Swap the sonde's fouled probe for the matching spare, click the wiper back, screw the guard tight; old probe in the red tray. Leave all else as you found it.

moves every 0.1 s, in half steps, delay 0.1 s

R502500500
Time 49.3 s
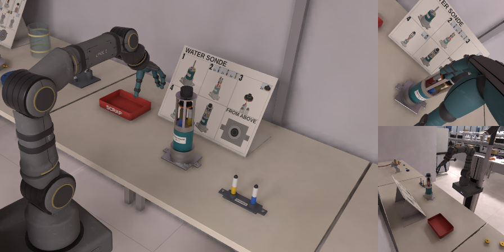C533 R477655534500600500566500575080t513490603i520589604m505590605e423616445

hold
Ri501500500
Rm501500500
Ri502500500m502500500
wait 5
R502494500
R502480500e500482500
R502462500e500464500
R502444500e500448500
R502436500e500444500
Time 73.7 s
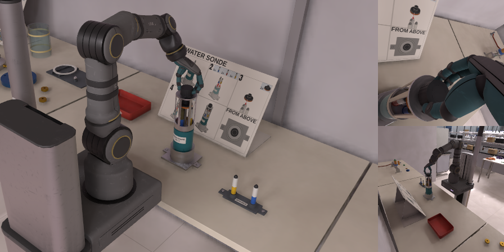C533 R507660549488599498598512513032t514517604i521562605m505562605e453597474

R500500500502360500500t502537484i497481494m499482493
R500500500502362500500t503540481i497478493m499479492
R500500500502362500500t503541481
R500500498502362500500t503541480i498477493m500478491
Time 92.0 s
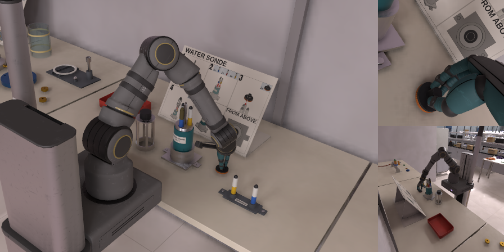C533 R541722535500600500534500594009t512528604i520550605m505550605e486615510

R500502500
Rt502516494
Rt501513496i499493498m500494498
Rt500504499i500498499m500498499
Rt500499500i500501500m500501500
Rt500499500m500501500
R500500500t500498500i499502500m500502500
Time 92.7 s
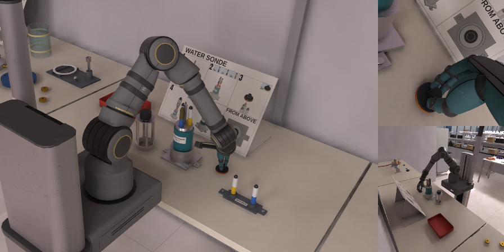C533 R541723535500600500534500594014t512526604i520552605m505552605e486615510

R500500500500498500500t500498500i500502500m500502500
R500496500t500494500i500506500m500506500
R502472500500492500500t500493500i500508500m500508500
R500442500500484500500
R498406504500468500500t501497500
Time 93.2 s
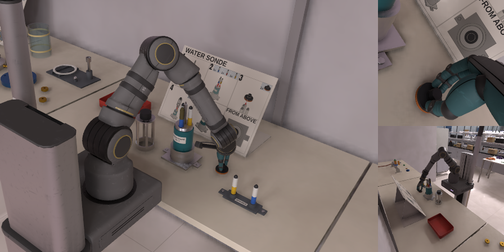C533 R541721535500600500531500595026t512520604i520559605m505559605e485613508

R492382504500452500500
R486368505500442500500
R478364505500436500500
R468364506498436502500
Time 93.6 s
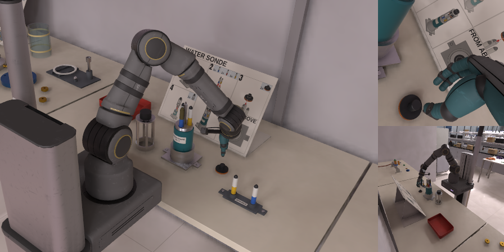C533 R540704536501600500510500600030t513518604i520561605m505561605e480608503

R457366510498434502500
R445372513498436502500
R433380518500434502500
R419390523500434502500
